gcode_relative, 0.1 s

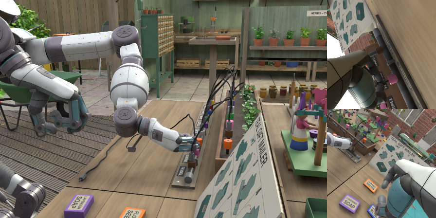R 657 -401 236, 1 0 -100, 98 19 0, 9, tips 24 37 133, 26 79 135, 8 54 93. L 914 4 78, 78 60 -21, -61 79 0, 0, tips 24 -44 134, 27 -70 137, 9 -56 79. Base. Camera 1051 -1026 499, -23 93 -28, 97 23 -1

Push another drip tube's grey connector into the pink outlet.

T1 G91 G1 X0.0 Y0.0 Z0.0 A0.0 B0.0 C0.0 S9.6
T2 G91 G1 X-1.2 Y0.0 Z-0.9
